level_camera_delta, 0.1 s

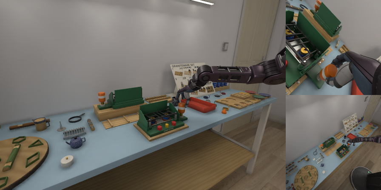R 210 269 698, 0 100 0, -62 0 78, 31, tips 12 18 104, 20 63 105, 5 61 105, -9 34 48, -18 34 43. Base. Camera 355, 0 29 96, 100 1 0

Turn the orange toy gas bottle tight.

R500500500500512500485t502511498i500495499m500496499r500500500l500500500 B500500500
